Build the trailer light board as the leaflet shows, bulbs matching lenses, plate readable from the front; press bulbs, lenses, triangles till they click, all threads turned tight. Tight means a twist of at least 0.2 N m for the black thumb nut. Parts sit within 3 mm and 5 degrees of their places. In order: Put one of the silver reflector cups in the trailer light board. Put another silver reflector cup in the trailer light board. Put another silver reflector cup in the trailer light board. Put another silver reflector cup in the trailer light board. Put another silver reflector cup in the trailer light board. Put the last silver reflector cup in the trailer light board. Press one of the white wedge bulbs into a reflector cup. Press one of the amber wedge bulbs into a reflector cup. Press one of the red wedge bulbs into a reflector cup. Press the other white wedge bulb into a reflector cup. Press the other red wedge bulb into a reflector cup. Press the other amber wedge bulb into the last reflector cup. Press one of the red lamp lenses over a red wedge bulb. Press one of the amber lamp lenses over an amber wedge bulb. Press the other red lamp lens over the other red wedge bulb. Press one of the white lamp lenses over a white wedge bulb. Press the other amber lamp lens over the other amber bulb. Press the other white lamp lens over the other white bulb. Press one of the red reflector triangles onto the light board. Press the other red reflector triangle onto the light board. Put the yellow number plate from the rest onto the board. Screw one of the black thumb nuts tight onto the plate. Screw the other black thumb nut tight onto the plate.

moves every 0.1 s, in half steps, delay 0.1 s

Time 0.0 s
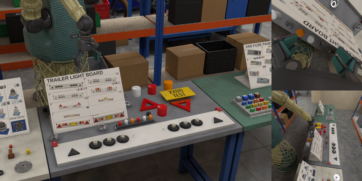C529 R433689667500600501422500438112e361547712

hold
R500496500
R500484500e500486500
R500470500e501470498
R502458501e500458500
R500450503e497456503
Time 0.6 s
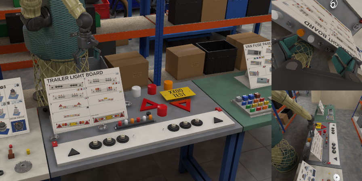C529 R433684667500600501422500438112e360544712

R500450500e496456505
R500456500e499460502
R500462500e500462500
R500462500e500462500
R502462501e500462500
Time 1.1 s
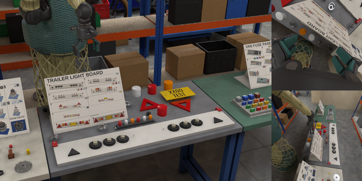C529 R433672667500600501422500438112e360532713

R502462501e501462498
R500462500e501460498
R500460500e500458500
R499460502e500458500
R500466503e505462497
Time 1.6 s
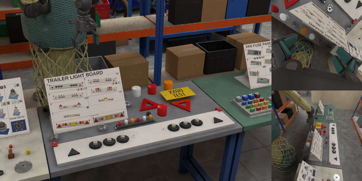C529 R433661667500600501422500438112e360521713

R502480501e507474495
hold
hold
hold
hold
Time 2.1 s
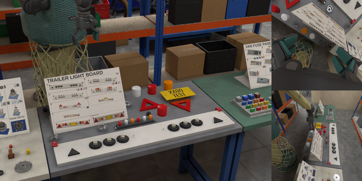C529 R433658667500600501422500438112e361516712

hold
B500500502
R500500500 B500500508
B500500518
B500500528
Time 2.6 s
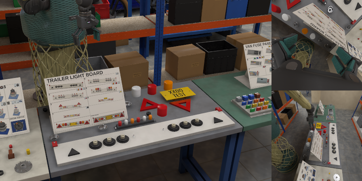C529 R436657668500600501423500437112e362515712

B500500537
R506500502 B500500546
B500500554
B500500561
B500500567
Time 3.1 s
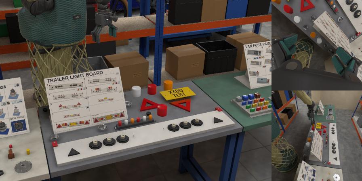C529 R460658682500600501434500425112e378516713

B500500572
R502498503 B500500576
B500500578
B500500579
B500500579
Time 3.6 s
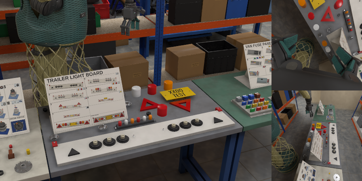C529 R495657715499600500458500409112e407516720

B500500578
B500500575
B500500571
B500500566
B500500560
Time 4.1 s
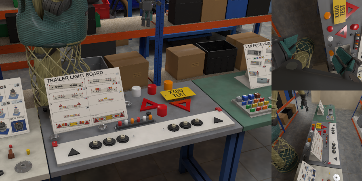C529 R519657756499600500486500401112e433516736

R498500498 B500500553
B500500544
B500500535
R498498498 B500500526
B500500517
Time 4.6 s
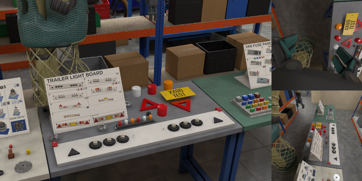C529 R528657783499600500503500400112e448516751

R498500496
B504500501
B511500499
B518500499
B524500500
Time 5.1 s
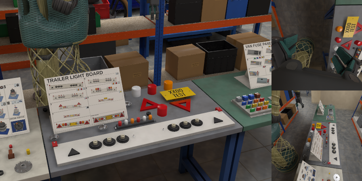C529 R531657786500600500505500400112e452515753

B531500500
B538500500
B545500500
B550500500
B554500500
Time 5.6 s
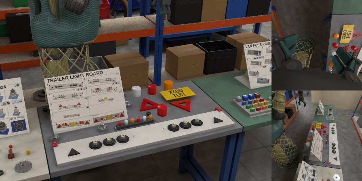C529 R551657787500600500505500400112e470515754

R502500502 B558500501
B562500501
B564500500
B565500500
B566500501
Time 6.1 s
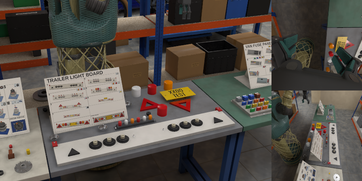C529 R585657789499600500505500400112e503515756

B565500501
B563500501
B562500501
B559500500
B555500500
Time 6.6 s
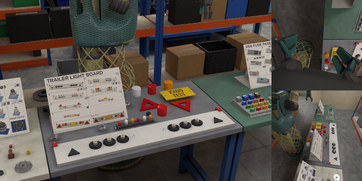C529 R620657792499600500506500400112e538515758

B550500501
B545500501
B539500500
B533500500
B526500500
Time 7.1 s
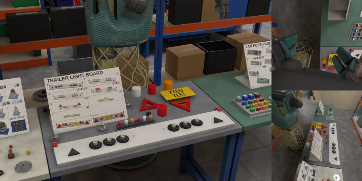C529 R645658793499600500506500400112e564515759

B519500500
B512500500
hold
B500500496
B499500488
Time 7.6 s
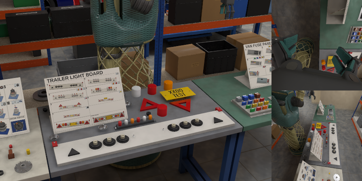C529 R652658794499600500506500400112e574516760

B500500479
R500500496 B500500471
B499500464
B499500457
R496498500 B500500450
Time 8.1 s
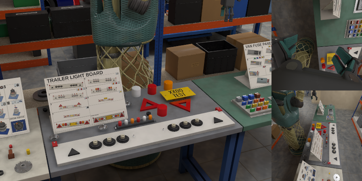C529 R648658777499600500495500400112e567515753

B500500443
B500500438
B500500433
R498498498 B500500428
B500500425
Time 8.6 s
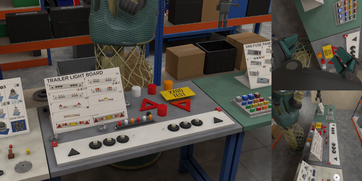C529 R632658741499600500472500404112e549515737

B500500422
B500500420
B500500418
B500500418
B500500418
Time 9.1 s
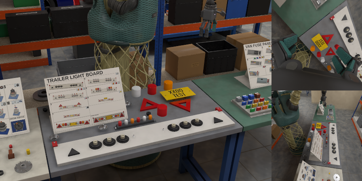C529 R600657702499600501445500417112e520515723

B500500419
B500500421
B500500424
B500500428
B500500432
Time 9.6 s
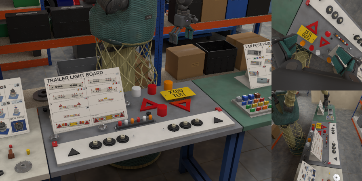C529 R558657675500600501422500437112e488515719

B500500437
B500500443
R503500502 B500500449
B500500455
B500500462
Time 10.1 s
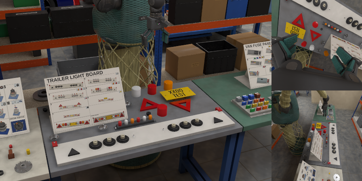C529 R523657663500600501410500456112e463515722

B500500470
B500500478
R504500502 B500500486
hold
R504500501
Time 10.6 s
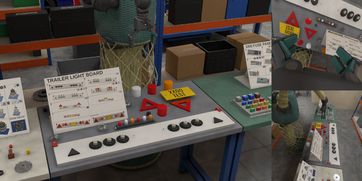C529 R509657661500600501407500464112e453515725

hold
hold
hold
hold
R503500499
R507498492502500501500
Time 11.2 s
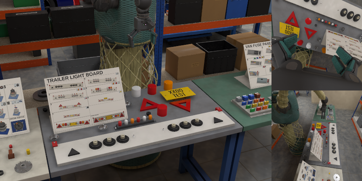C529 R509657661500600501407500464112e453515725

R513498484e490512477
R518496475504500500500e482520463
R522494466506498500500e482528454
R526494456507500503500e479536444
R526492450507502503500e476544437
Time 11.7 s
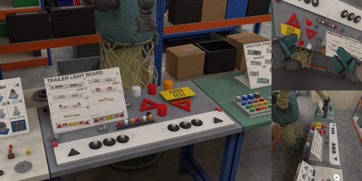C529 R513656656499600504407501463112e451520718

R522490440508504501500e473550433
R514488432508506501500e469556432
R505488427507506503500e465562430
R497488421507510505500e465566430
R487490418507512505500e464568434
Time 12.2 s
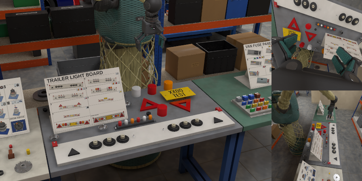C529 R518653638497599512406501467112e443534700

R477492418505514504500e463570440
R466494422504516506500e463568447
R457496429504516506500e465564454
R455498435504516506500e468558461
R456500444504516506500e472552467
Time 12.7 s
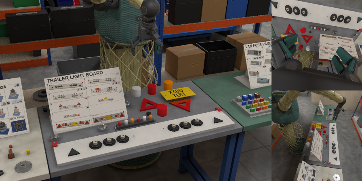C529 R511651616494598518402497480112e433552684

R459502456504514506500e477542476
R467502470502510505500e483532483
R478500480501506503500e487520489
R488500491499504502500e493510495
Re498502499
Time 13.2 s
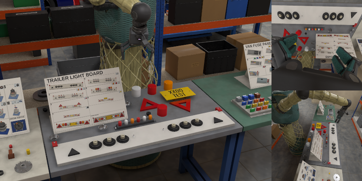C529 R501651605492597523401494491112e428563678

R502498501500500500500
hold
hold
R492516503
R485536505498498499494
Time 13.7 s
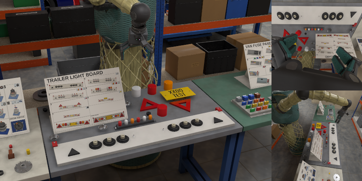C529 R500651604492597523401493492112e427564677

R474560507498496499500
R464578509498494499485e466524493
R456598513497492497500e454534491
R450612512493490495483e450538491
R447618514491488494500e449540493
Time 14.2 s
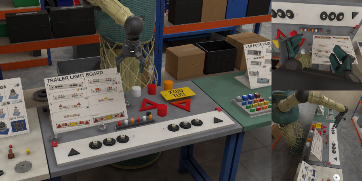C529 R492670606492597521401494488097e420569676

R448618516490484492482e448542495
R448618516490480492500e448544495
R447616514488480493500e452544496
R447618514488480493500e457546496
R447618515490482494500e459550495
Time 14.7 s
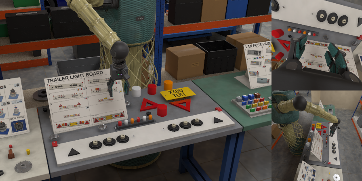C529 R477703610496599511404499472068e407581674

R445616515491484496500e466552493
R448614516491486496500e472552493
R456604513493490497500e481550493
R461590512494492498500e488546491
R466574510494494498500e490536494
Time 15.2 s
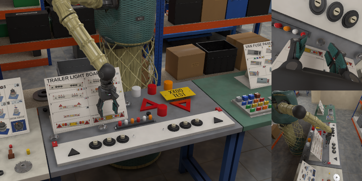C529 R463735614499600503409500459069e399595671

R473558509496496499500e493528495
R483536504e497520497
R492520503497498501500e499514497
R497508501e497502501
hold
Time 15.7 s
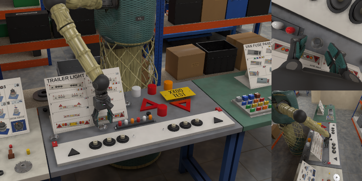C529 R457749615500600500411500455069e397603670

hold
hold
R500512500
R498526499
R498534499
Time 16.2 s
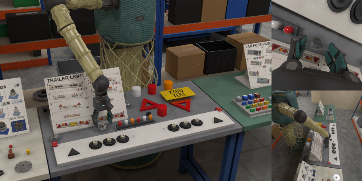C529 R457751615500600500411500455068e397603670

R501534498
R502526501
R501514503
R502504501
hold
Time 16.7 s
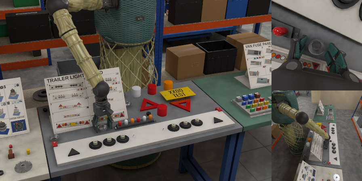C529 R456758615500600500411500455069e400608668

hold
R499500502501500498467
hold
hold
R502498501
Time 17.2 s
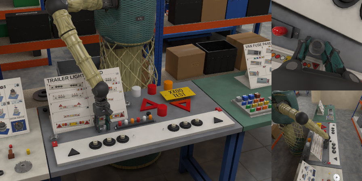C529 R456758615500600500411501455044e400609668

R503496499
R503482499499496502500
R504468500499488502500e488482508
R515454495500472500500
R524446488500456500500
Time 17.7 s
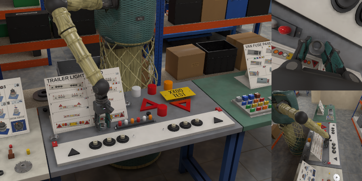C529 R457754615500600500414500449044e399606669

R533442481500440500500
R543446474500430500500e503498499
R548460465501426503500e516510491
R553476454500424500500e530522484
R554492446500426500500e538532481
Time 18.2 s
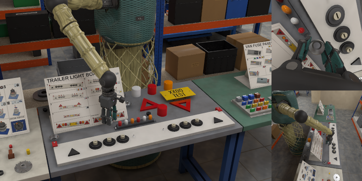C529 R468740607500600500460500408044e399604669

R553504443500428500500
R551510447498434499500
R544512453498444499500
R534514462498456499500
R524516473498466499500
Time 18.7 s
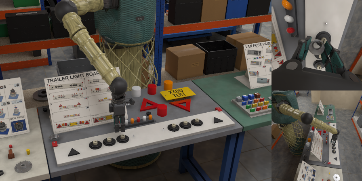C529 R481742593500600501520501402044e412614664

R514514482498476499500e513526494
R506510490497486501500
R501506496
R503500499
hold
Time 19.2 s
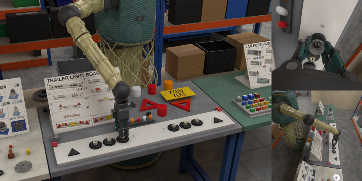C529 R484745589499600500535500406044e417620662

hold
hold
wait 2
R499496502
hold
hold
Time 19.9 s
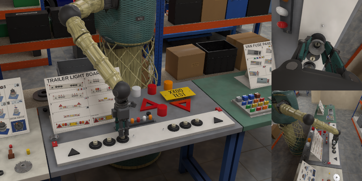C529 R484745589500600500535500406044e416619662

hold
R503508499
R505516498
R505520498
R503520499
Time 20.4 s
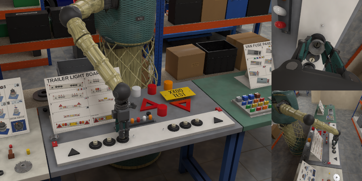C529 R484747589500600500535500406044e417621662

R501518503
R499516502498500499500
R500508500
hold
hold
R500500500500500500524
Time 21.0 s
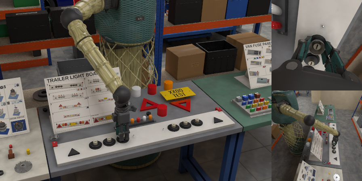C529 R484751589500600500535500406044e419623661

hold
hold
hold
R502488501
R502472501
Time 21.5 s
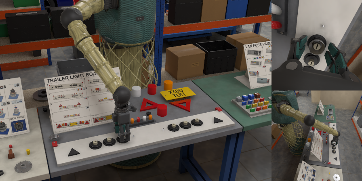C529 R484751589500600500535500406068e419623661

R501448503500504500500e483470506
R500424504500510500500e477456508
R502400507500514500500e473438513
R504382512502518501500e471426519
R506372522502522501500e470424521
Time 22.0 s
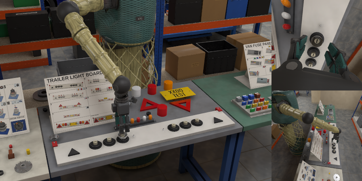C529 R484735589500600499529499404068e414613663

R509372532502526501500
R508376544502532501500
R511382558502536501500e467418534
R515394577503542499500e466422538
R519412594503550499500e472426538
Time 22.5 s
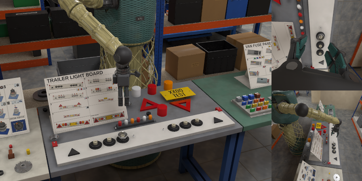C529 R486701599500600499502499400068e405590671

R524434608502554501500e479430537
R528458621502554501500e486436535
R525478628504556500500e491442533
R519490632504558500500e494446532
R510494633502560501500e496446533
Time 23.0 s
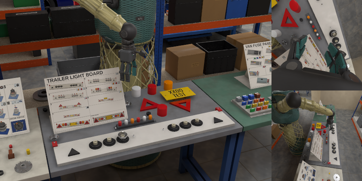C529 R492685629500600499454499411068e399571681

R496496634502562501500e492446538
R476496630504566500500e482446545
R455494624504570500500e466450553
R432494611503572499500e448458561
R412494597503570499500e429468571
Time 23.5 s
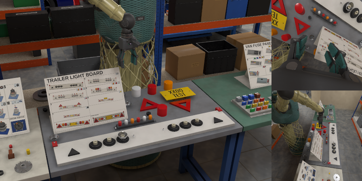C529 R488684664500600499411500454068e394556693

R397496580504564501500e414480576
R388502561504560501500e404496578
R382518542502556501500e405510576
R380538526502552501500e413522567
R382554511501546503500e425530554
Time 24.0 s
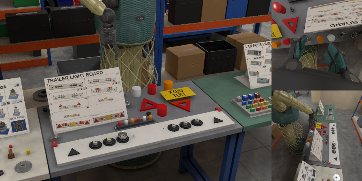C529 R460684683501600499401501512068e370552714

R383564501501542503500e440530543
R388572494503540503500e482500523
R392578490500538504500e546454492
R396580485500534504500e593434460
R400582480500532504500e590458441
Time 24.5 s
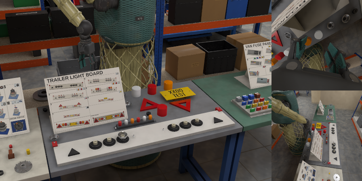C529 R429703683502600500413501549068e360554723

R404582477499530502500e540510447
R403586474499528502500e489548461
R401590474499526502500e468566468
R406590471499524502500e464572473
R419582470497524501500e463572479
